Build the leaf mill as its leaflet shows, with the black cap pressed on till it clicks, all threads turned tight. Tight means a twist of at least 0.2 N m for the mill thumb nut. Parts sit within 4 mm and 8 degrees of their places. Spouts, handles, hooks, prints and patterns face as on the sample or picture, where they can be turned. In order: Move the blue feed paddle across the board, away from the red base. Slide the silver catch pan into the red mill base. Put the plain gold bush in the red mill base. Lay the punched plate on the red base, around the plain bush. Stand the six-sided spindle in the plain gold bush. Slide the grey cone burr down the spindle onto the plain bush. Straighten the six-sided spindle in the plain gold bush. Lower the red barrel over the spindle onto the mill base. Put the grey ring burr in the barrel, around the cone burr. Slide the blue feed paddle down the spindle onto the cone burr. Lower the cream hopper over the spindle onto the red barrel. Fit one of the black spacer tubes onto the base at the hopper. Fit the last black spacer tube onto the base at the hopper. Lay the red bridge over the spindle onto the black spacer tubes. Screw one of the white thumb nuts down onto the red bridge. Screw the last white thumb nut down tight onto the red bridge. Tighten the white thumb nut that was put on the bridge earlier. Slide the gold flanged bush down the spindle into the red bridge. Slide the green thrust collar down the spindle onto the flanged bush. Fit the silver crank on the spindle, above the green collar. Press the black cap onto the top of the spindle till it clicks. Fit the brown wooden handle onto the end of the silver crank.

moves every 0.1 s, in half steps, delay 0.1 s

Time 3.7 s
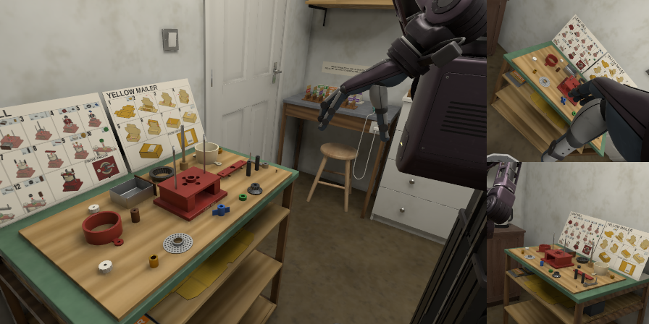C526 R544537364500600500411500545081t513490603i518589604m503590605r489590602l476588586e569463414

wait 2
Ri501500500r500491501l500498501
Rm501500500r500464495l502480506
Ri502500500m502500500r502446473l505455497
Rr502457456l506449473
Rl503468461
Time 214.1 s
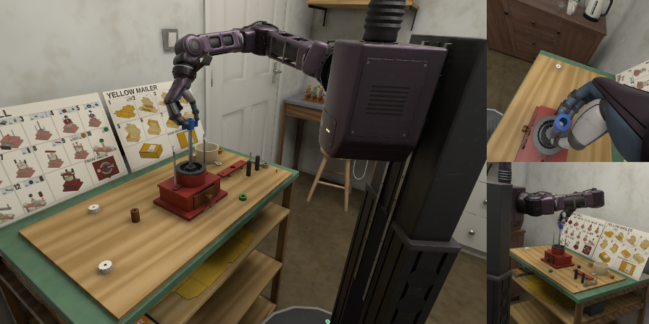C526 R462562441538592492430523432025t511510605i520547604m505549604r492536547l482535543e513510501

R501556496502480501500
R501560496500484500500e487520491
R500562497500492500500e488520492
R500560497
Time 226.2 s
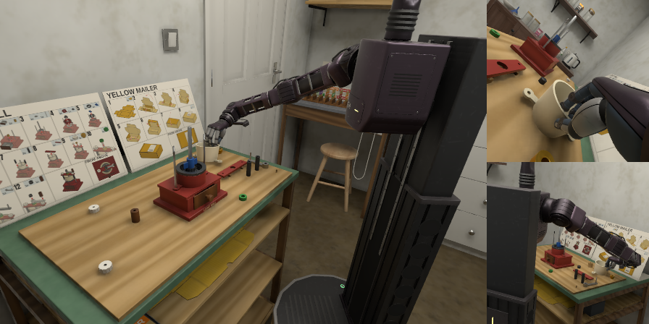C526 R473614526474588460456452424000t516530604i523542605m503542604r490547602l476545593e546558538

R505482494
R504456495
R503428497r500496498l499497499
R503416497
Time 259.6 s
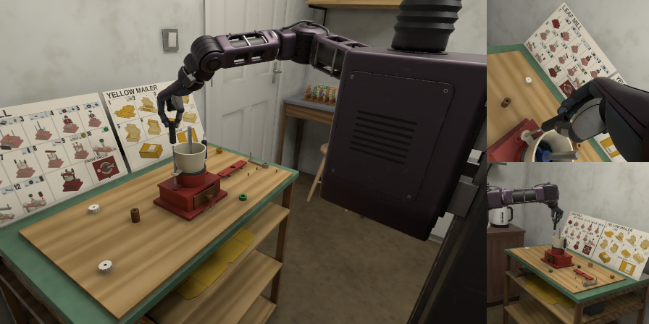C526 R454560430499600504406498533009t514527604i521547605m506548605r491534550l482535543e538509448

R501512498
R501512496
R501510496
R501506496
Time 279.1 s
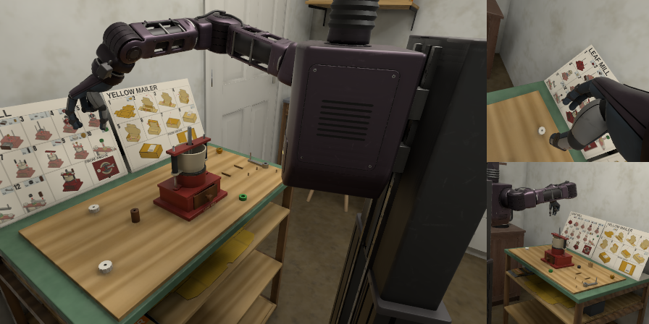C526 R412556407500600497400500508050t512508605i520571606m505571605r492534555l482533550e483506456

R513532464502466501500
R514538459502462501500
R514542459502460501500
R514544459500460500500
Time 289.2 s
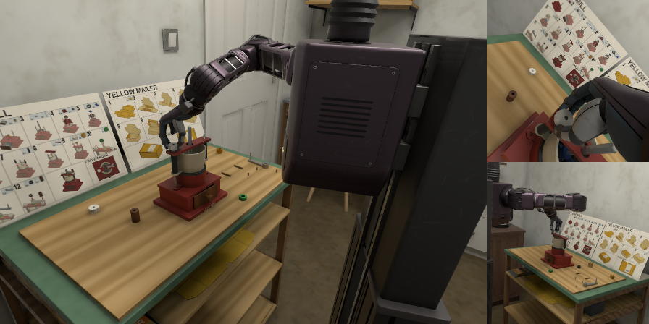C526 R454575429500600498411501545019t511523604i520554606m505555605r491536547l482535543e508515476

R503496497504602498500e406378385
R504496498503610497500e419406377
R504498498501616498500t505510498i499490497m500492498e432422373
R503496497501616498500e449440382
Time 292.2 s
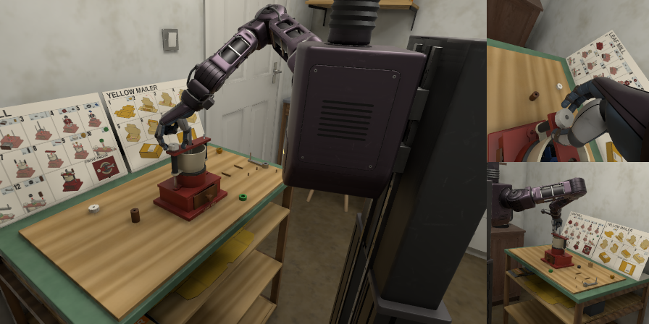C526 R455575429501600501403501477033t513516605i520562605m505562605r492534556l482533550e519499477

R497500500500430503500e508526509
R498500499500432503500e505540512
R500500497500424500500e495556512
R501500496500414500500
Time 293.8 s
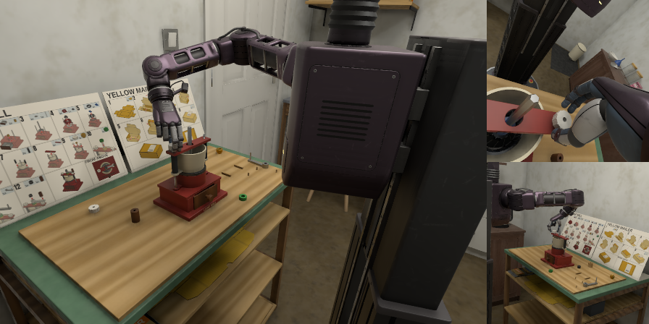C526 R454575429500600499547500412033t513516605i520562605m505562605r492534556l482533550e500514471

Rt500505500i500495500m500495500
Rt500505500i500495500m500495500
Rt500499500i500495500m500495500
R503500497t500499500i500495500m500495500
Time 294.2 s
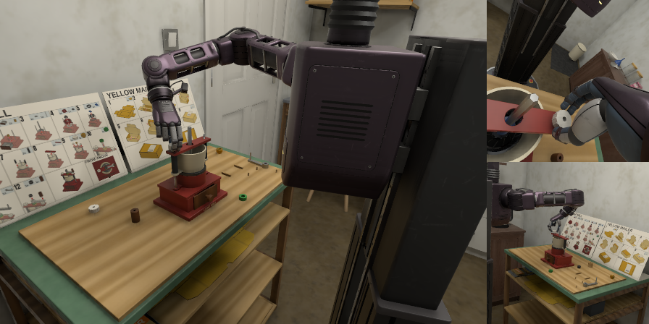C526 R454575429500600499547500412026t513519605i520558605m505558605r492534556l482533550e499514471

Ri500495500m500495500
Ri500495500m500495500
Ri500494500m500499500
Rt500506499i500498499m500498499
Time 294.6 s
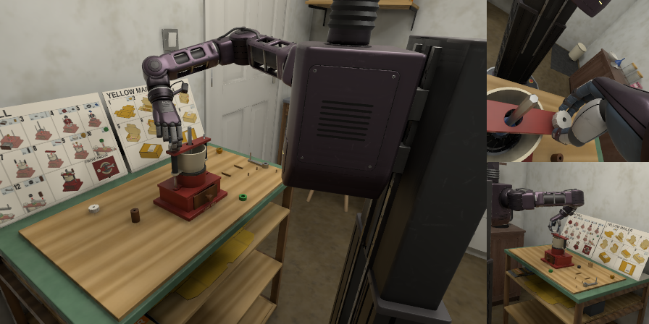C526 R454575429500600499547500412022t512517605i520552606m505552606r492534556l482533550e500514471

Rt501511498i499497498m500497498r500500498l500500499
Rt501512498m500496498l500500498
Rt501510498i499496499r500500497
R500498500502502501500i499495499m500495498l501500498e498492499
R500500500502538501500r500500498l501501498e525490514
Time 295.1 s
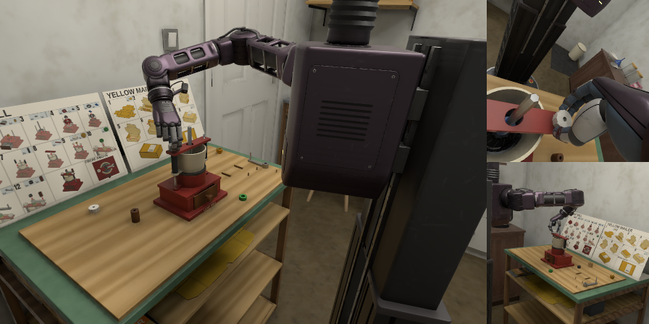C526 R454575429500600499547500412020t512520605i520553605m506553605r492534554l482533548e500514471

R500500500500582500500t502509498i499494498r500500498
R500500500500612500500t501510498i499493498m499494498r500500498l500500498
R502500501500620500500t502512497m499493497r500500498l500500498e589492537
R500500500500614500500r500500498
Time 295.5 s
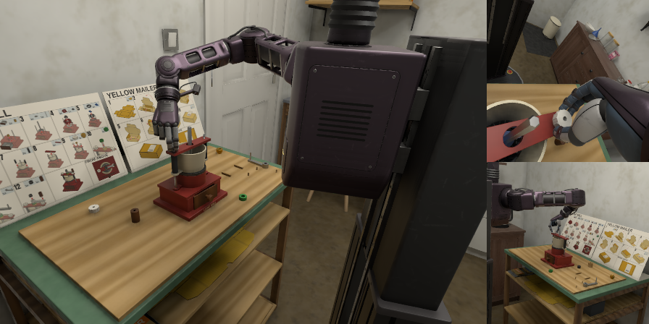C526 R454575429500600501504501400020t512520604i520553606m506553605r492534551l482534546e509513476

R500500500499604502500r500500498l500500498e567492521
R503500500499596502500
R504500498499590502500e541508511
R503500497498586499500t502510498i499492497r500501499l500501499e528526511
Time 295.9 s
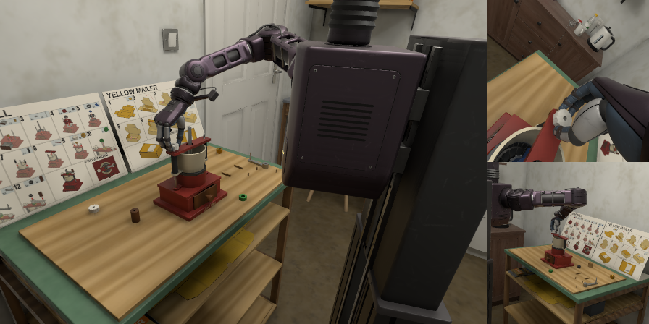C526 R454575429500600501436501423019t512521604i520553606m505553605r492533549l482533544e521511480

R501500498500588500500
R503500500500594500500
R503498500502600501500
R501498498500610500500r500501499l500501500
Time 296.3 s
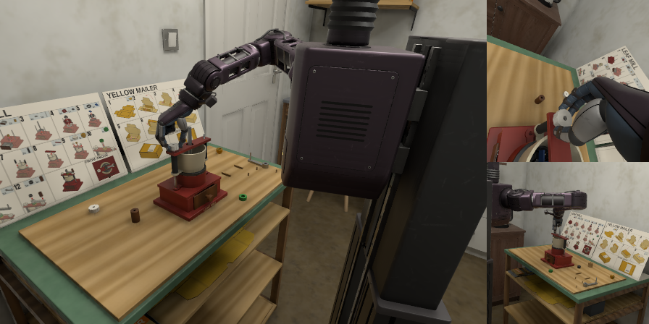C526 R454575430501600500404501473020t512521604i521553605m505553605r492534548l482534543e523515481

R503500497500618500500e408478469
R504500493500620500500e379422435
R502500494502620501500e367368394
R504498498503622500500e381364368
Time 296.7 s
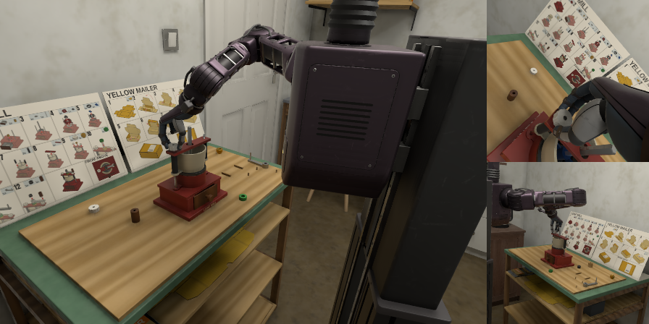C526 R454575430501600498412501548020t512521604i521553605m505554605r492535547l482535543e507509475

R504498498504624498500e403392364
R504498498504626498500e425420367
R504498498503620500500e444440378
R503498497502582501500e469464420
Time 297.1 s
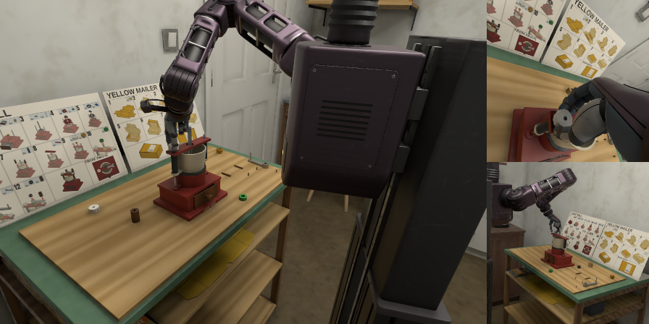C526 R454575430500600499476501597020t512521604i521553605m505553605r492535547l482535543e487487449

hold
R503498497500508500500
hold
hold
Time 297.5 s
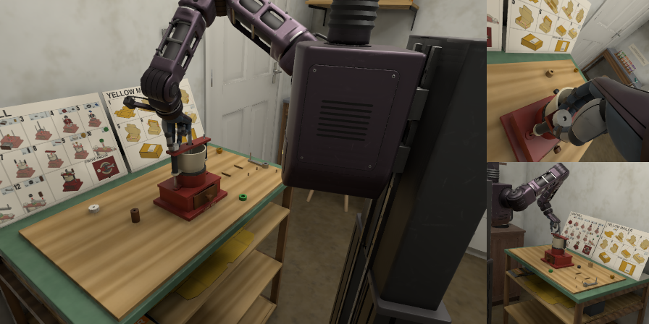C526 R454575430499600500512500599020t513520604i521553605m505553605r492535547l482535543e483482439

Rt501506499i499496499m500496499r500501500
Rt500501500i500499500m500499500r500501500
Rt500498500i500502500m500502500r500499500
Rt500496500i500504500m500504500r500499500
Rt500494500i500508500m500508500r500499501l500500501
Rt500497500i499508500m500508500r500500502l500498502
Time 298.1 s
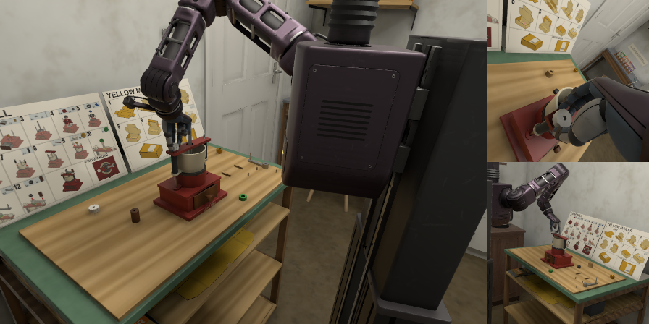C526 R454575430500600500512500599024t513518605i521555605m505555605r492535547l482535543e483482439

R501500498t500499500i499505500m500505500r500499505l501498505
Rt500501500i499501500r500499504l500499503
R501500498500478500500
R501500498500436500500r500500502l500500501e519496527
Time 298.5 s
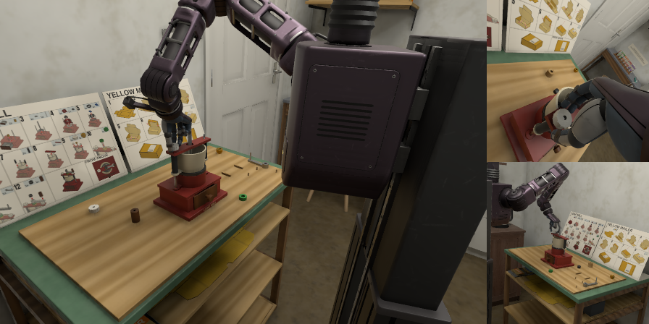C526 R454575430500600500512500599034t513516605i520563605m505562606r492534552l482533547e483482439

R501498498500398500500r500500503l501499503e537502555
R501498498500382500500e553516583
R501498496500378500500e569532604
R501498496500380503500l500500501e588550615
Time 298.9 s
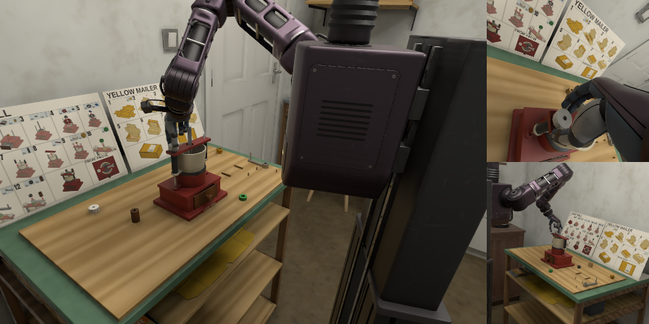C526 R454575430500600500455501589034t513516605i520562605m505562606r492534554l482533549e489483449

R501500496500380503500e605562617
R500500497500378500500e616570605
R500498497500384500500e610566581
R498498499499398502500
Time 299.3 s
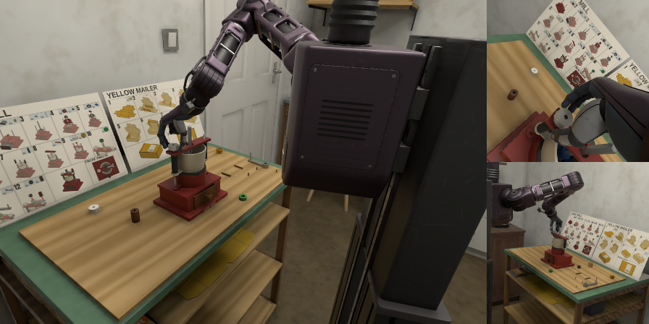C526 R454575429501600500404501527034t513516605i520562605m505562606r492534555l482533550e508494470

R500500497499408502500
R500500497499416502500
R498500499500424503500
R497498500502432501500e508524509
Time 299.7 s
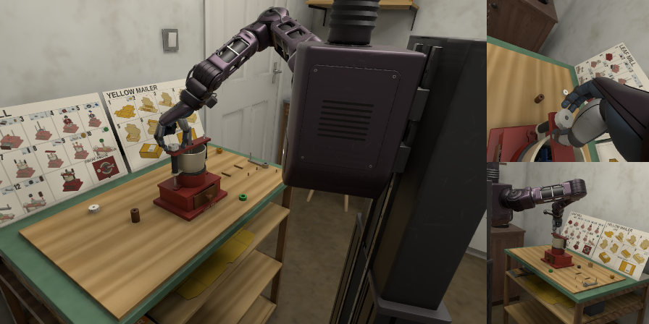C526 R454575429501600500407501463034t513516605i520562605m505562606r492534555l482533550e520501478

R498498499502432501500e499544510
R500500497500422500500e495556512
R503500497500412500500
R503500497500400500500
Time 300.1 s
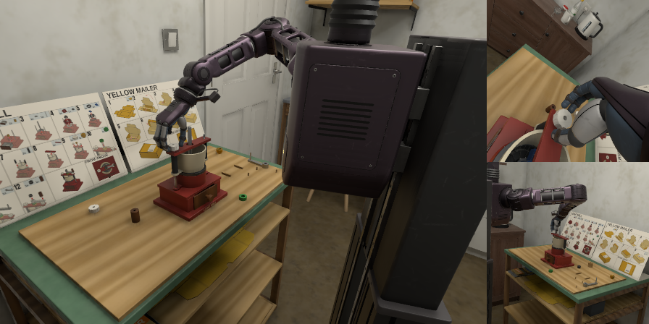C526 R454575430500600501435501424034t513516605i520562605m505562606r492534555l482533550e521508480

R501498496500390500500
R500498494500380500500e418514469
R501498496500378500500
R501498496500398500500e429502463
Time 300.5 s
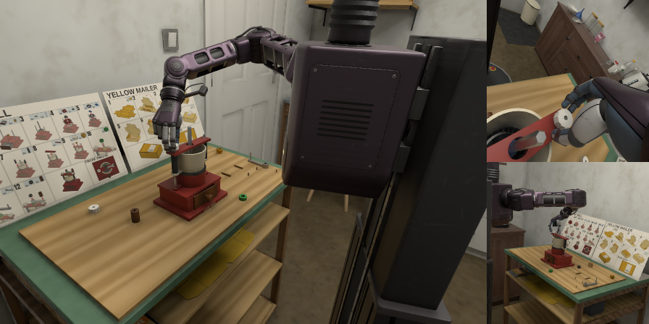C526 R454575430500600501502501400034t513516605i520562605m505562606r492534555l482533550e509513476

R503500497500444500500
R503500497500482500500
hold
hold
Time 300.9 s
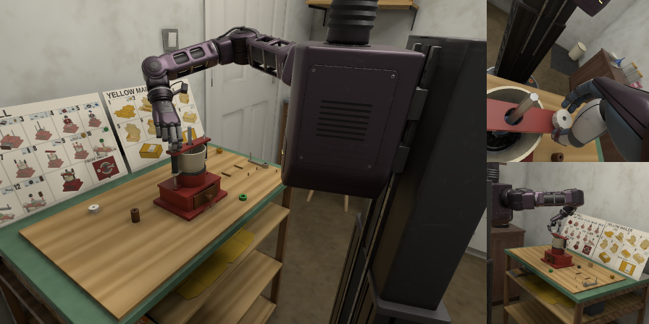C526 R454575429500600500547500412034t513516605i520562605m505562606r492534555l482533550e500514471

Rt500505500i500495500m500495500
Rt500506500
R501498498i500495500m500494500
Rt500501500i500495500m500494500
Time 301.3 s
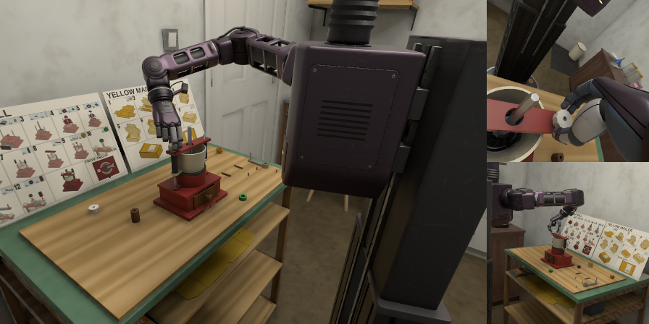C526 R454575429500600500547500412027t513519605i520558605m505559606r492534555l482533550e499514471

Ri500495500m500494500
Ri500494500m500494500
Rt500502499i500499499m500498499
Rt501508498i500498499m500497498
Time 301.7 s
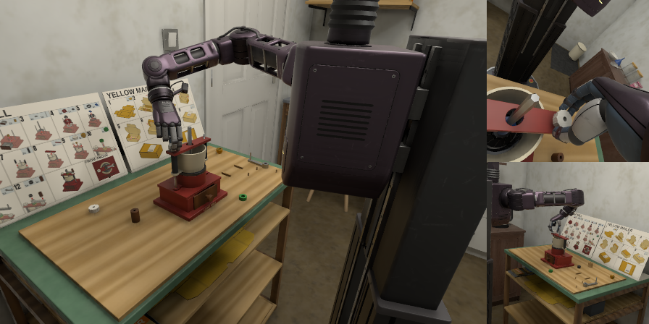C526 R454575429500600500547500412022t512519605i520554606m505554606r492534555l482533550e500514471

Rt501513497i499497498m500496497r500500498l500500498
Rt501514497i499494499m500494498l501500498
Rm500493497r500500497
Ri499494498l501500498
R501498498500504500500r500500498
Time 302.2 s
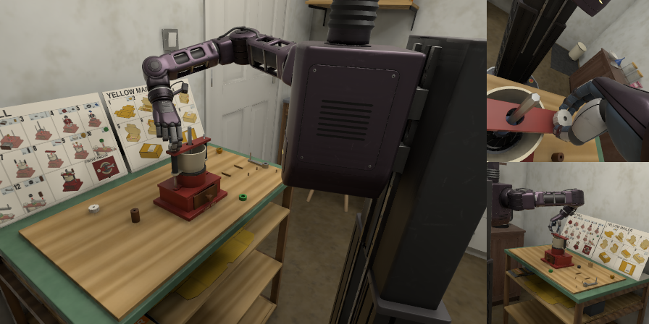C526 R454575429500600500547500411019t513522604i520553606m506554606r492534553l483533548e500514471

R500498500500540500500r499500498l500500498
R500498500502586501500e563494534
R500498500502614501500r500500498l500500498
R500498500500620500500
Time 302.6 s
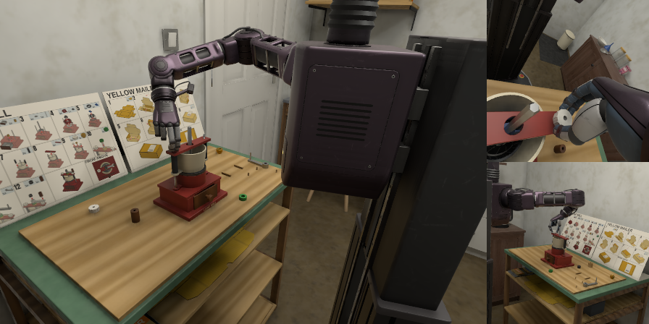C526 R454575429500600500521500402019t513522604i520554605m506554605r492533551l483533546e505514475

R498498499497614500500
R500498500499602502500t501510497r500501498l500501499
R500498500500594500500
R501500498500588500500e536504510
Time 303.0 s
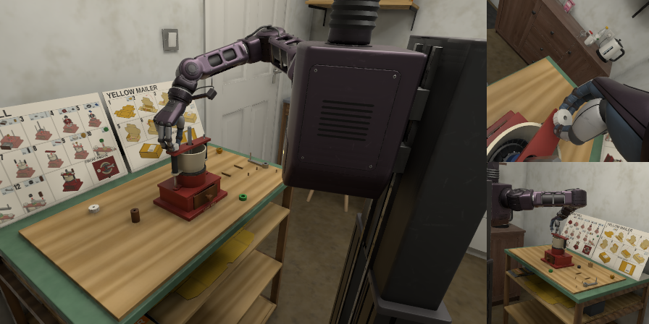C526 R454575430500600501448501415019t513523604i520554605m506555605r492534549l482533545e520512480

R501498498499586502500e525526508
R501498498499588502500r499501499l500501499
R500498500500594500500
R500498500502600501500
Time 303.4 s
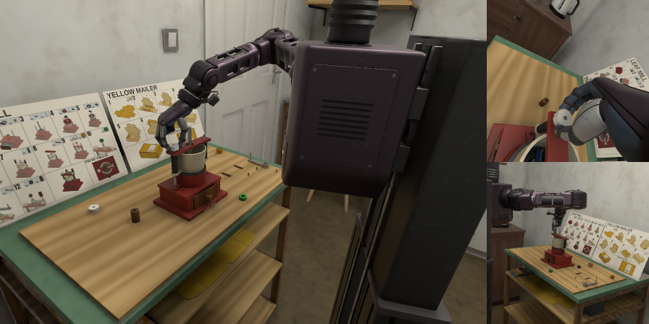C526 R454575429501600500409500459019t512522604i520554605m506555605r492535548l482534544e524514481

R500498500502610501500
R501498498500618500500e405476463
R501500496498622499500e377414431
R503498497500622500500e368364389
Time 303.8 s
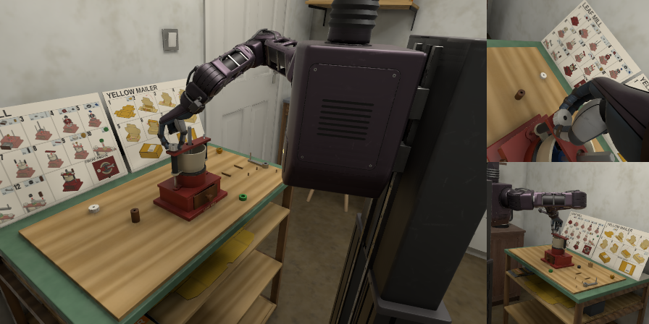C526 R454575430501600499405501531019t513522604i520554605m506555605r491535547l482535543e513514478

R503498500503622500500e384364368
R504498501504624498500t503511498m499492497r500501500e406394364
R504498501503624497500e428422369
R503498500501616498500e447442383
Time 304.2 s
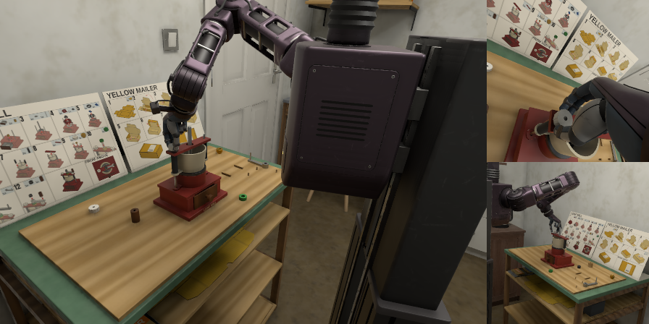C526 R454575430500600499458500591019t512522604i520554605m506554605r491535547l482535543e490490455

R503496497500576500500e472466426
hold
R504498498500506500500
R503498497
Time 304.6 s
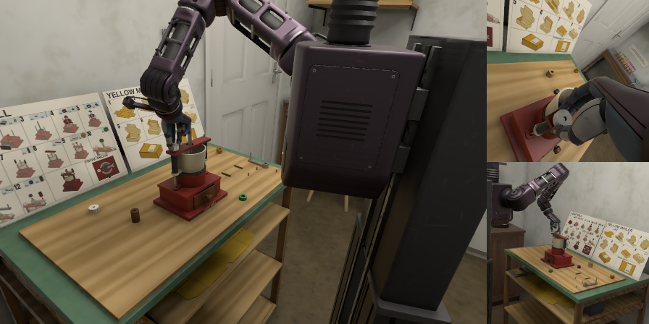C526 R454575430500600500512500599019t513522605i520553605m505554605r491536547l482535543e483482439

Rt500511497i500495499m500494498
Rt500506499i500498500m500497499
Rt500499500i499500500m500499500
Rt500498500i499502500m500502500
R501500498t500496500i500504500m500504500
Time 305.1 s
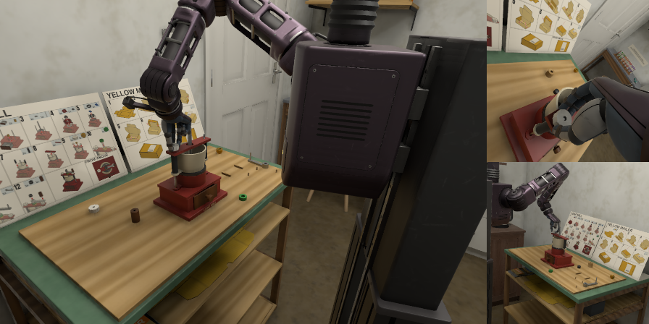C526 R454575430500600500512500599021t514521605i520554605m505554606r491536547l482535543e483482439

Rt500494500i500507500m500508500r500500501l500500501
Rt499496500r500499504l500499503
Rt499499500i500504500m500504500r500499503
Rr500499505l501499504
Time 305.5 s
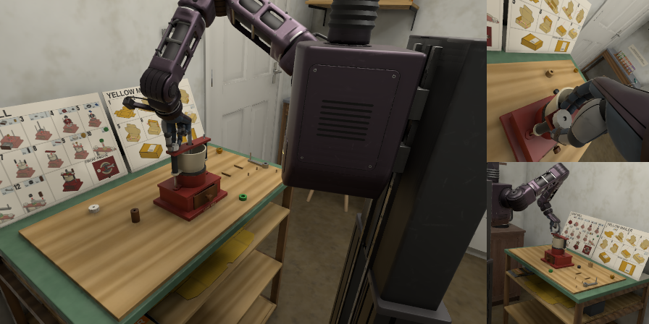C526 R454575430500600500512500599033t513515605i520560605m505561606r491535548l482534544e483482439

R501498498500476500500r500500503l500500503
R501498498500432500500r500500503e524496531
R501498498500396500500l500500501e540502561
R503498497499380502500r500500502e555518587
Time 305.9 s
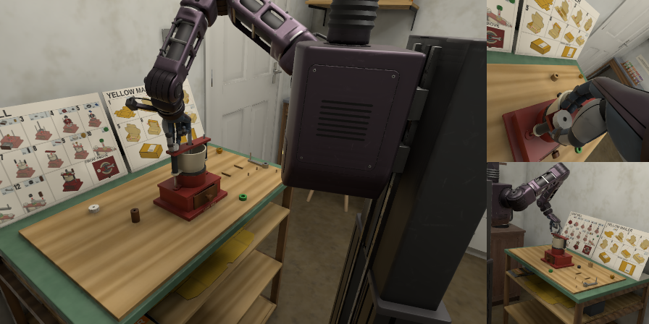C526 R454575430500600500493500600033t513516605i520562605m505562606r492535553l482534548e484482441

R501500496499378502500l501500501e572534607
R501500496500380503500e590552617
R501500496500380503500r500499501l500500501e608566617
R500498497502380501500l500499501e615570602
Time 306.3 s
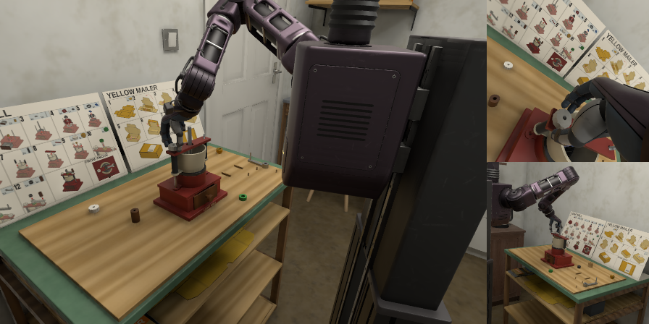C526 R454575430500600500422501562033t513516605i520562605m505562606r492535555l482534549e498488461

R501498498500386500500e606562576
R500498497500400500500e582548549
R500500497499410502500
R498500499499418502500
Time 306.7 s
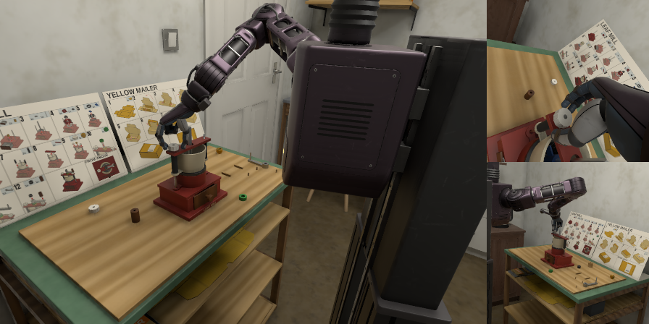C526 R454575430501600500401501489033t513516605i520562605m505562606r492534556l482533550e517499476

R497498500499426502500e516514509
R498498499502432501500e506524508
R498500499502430501500e499542510
R500500497500420500500e489558509
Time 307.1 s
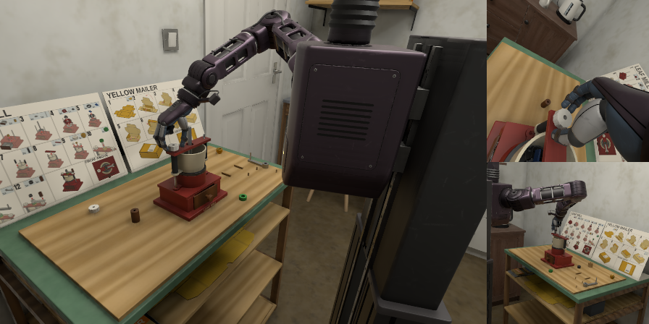C526 R454575430500600500419500441033t513516605i520562605m505562606r492534556l482533550e521503479

R501500496500410500500
R501498496500400500500
R501498496500390500500
R501498496500382500500e421510469
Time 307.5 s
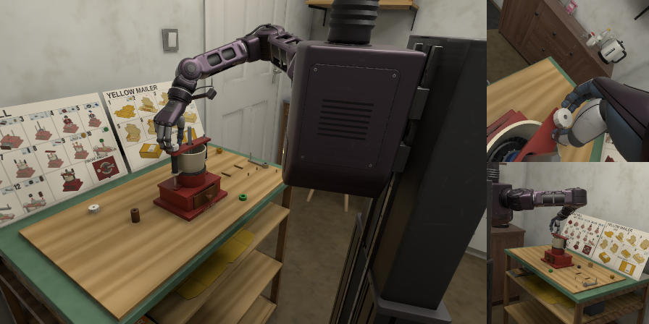C526 R454575430500600501465501406033t513516605i520562605m505562606r492534556l482533550e516512479

R501500496499378502500
R501498496499402502500
R503500497500448500500
R503500500501484498500
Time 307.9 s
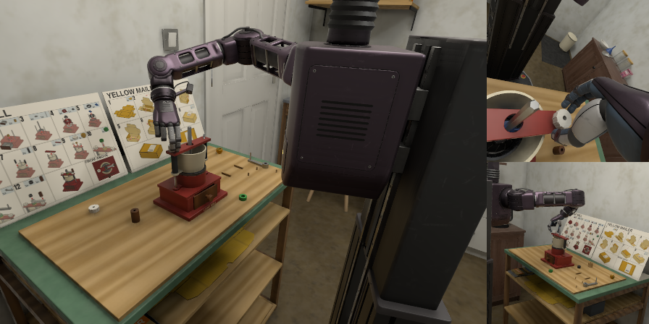C526 R454575429499600499540500408033t513516605i520562605m505562606r492534556l482533550e501514472

hold
hold
Rt500506500i500495500m500494500
hold
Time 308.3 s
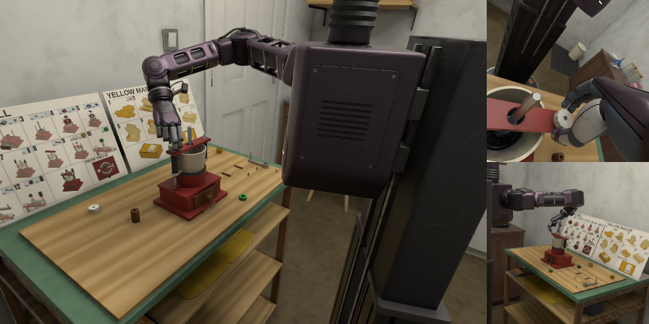C526 R454575430500600499547499412033t513516605i520562605m505562606r492534556l482533550e500514471

Rt500506500i500495500m500494500
R503498497t500505500i500495500m500494500
Rt500500499i500495500m500499500
Ri500494500
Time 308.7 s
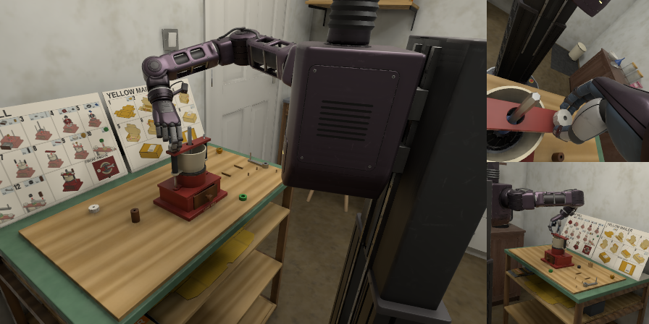C526 R454575430500600500547500412022t513521605i520556606m505556606r492534556l482533550e500514471

Rt500506498i500498499m500496498
Rt501511498i499497499m500494498r500500498l500500498
Ri499498499l501500498
Rt501510498i499497499r500500497
R501500496502506501500t501510498i499496499m499494498l501501498e506492502
R501500496502546501500r500500498e534492519
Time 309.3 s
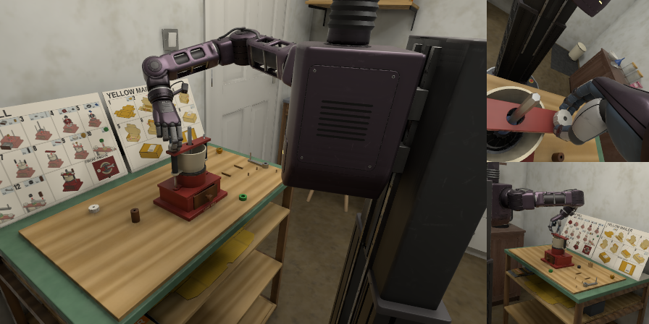C526 R454575430500600500547500412020t513522604i520555606m506555606r492534554l482533548e500514471

R501500496500590500500t501511498r500500498l500500498
R501500498500614500500r500500498l500500498e587492540
R501500498500618500500t500512497i500495498r500500498
R500500497500610500500t501512497m500493498r500500498l500500498e573496526
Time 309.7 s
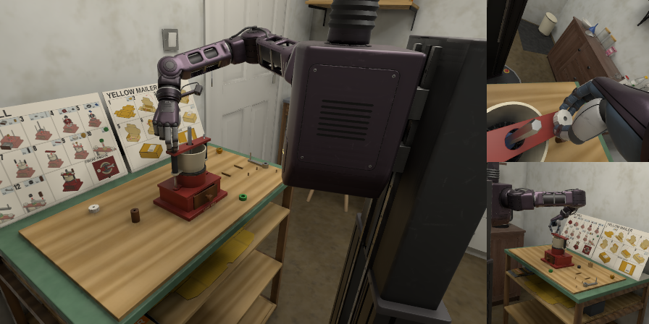C526 R454575430500600501499501400020t513523605i519555606m505555606r492534551l482533546e510513477

R500500497499602502500t501513496i499494498m500492497r500500498
R500500497499594502500r500501498l500501498
R500500497497588500500e536506510
R500500497498584499500e523528510
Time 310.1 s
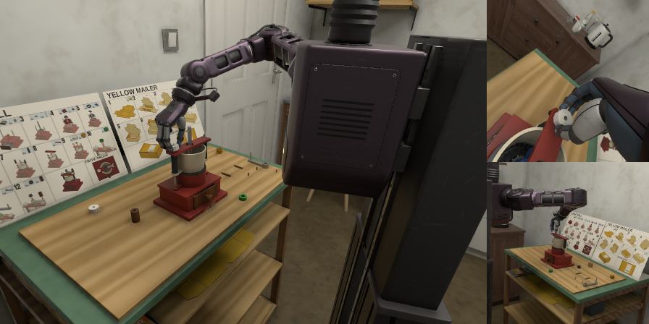C526 R454575429500600501434501425019t512523604i520554605m505556606r492534549l482534544e522511480

R500500500500588500500
R500500500500596500500r500501499l500501499
R500498500500604500500
R500498500500612500500
